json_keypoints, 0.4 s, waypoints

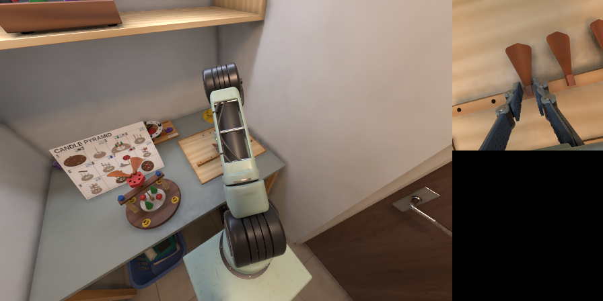R 572 -231 59, 26 1 -96, -1 -100 -1, 22. Base. Camera -13 93 788, 56 -35 -74, -53 -85 0
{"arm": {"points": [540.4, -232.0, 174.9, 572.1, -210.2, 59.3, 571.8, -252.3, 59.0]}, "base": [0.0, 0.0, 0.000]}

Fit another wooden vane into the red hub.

{"arm": {"points": [540.4, -231.9, 174.8, 572.1, -217.0, 59.1, 571.8, -245.4, 58.9]}}
